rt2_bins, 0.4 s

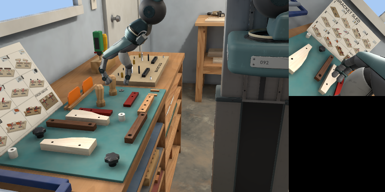R 66 -452 993, 0 0 -100, -2 -100 0, 42, tips 15 18 124, 24 75 125, 6 75 125. Base. Camera 832 -157 1284, -89 -24 -39, -25 97 -3

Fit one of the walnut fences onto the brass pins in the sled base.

0 126 139 94 128 129 126 143 128 128 128 128 128 128 128 128 128 128 128 128
